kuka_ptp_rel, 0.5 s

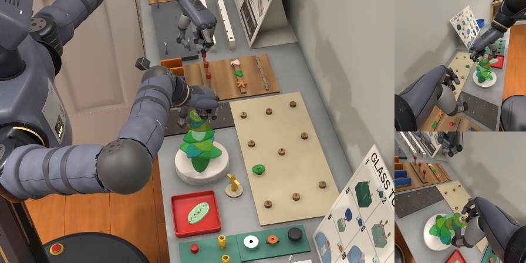R joints 121 31 -108 121 78 -53 68, 457 -4 987, -3 6 -100, 85 52 1, 23, tips 17 20 107, 16 74 108, 6 44 70, -10 40 62, -21 39 56. L joints 89 63 -65 111 111 -73 14, 460 179 1057, -22 -26 -94, -74 67 -1, 15, tips 17 -26 106, 17 -68 108, 6 -44 74, -10 -41 66, -21 -39 59. Torso joints 604. Camera 459 -1107 2012, -1 72 -69, 99 -7 -8

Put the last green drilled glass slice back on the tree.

R: PTP_REL {A1 3.58, A2 0.70, A3 3.76, A4 -2.91, A5 8.81, A6 -2.72, A7 -6.44}
R: SET_middle({middle_x 0.0, middle_y -0.1, middle_z 1.3})
R: SET_ring({ring_x 0.1, ring_y -0.4, ring_z 1.4})
R: SET_little({little_x -0.4, little_y -1.0, little_z 1.2})
L: GRIP(15.3)
